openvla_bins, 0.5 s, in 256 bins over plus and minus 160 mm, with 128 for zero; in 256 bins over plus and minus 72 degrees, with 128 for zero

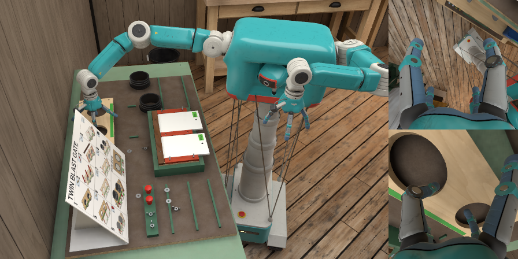R -445 -47 1671, -2 74 67, -18 -66 73, 69, tips 0 -41 123, 96 0 108, 0 41 123, -92 0 113. L 323 -21 1299, -2 75 67, -99 -12 11, 126, tips 0 73 123, 73 0 123, 0 -73 123, -73 0 123. Base. Camera 1135, 2 -75 -67

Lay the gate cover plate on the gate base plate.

128 133 133 128 128 128 139 128 128 128 128 128 128 128 128 128 128 128 128 128 128 128 128 128 128 255 128 128 128 128 128 128 128 128 128 128 128 128 128 128 128
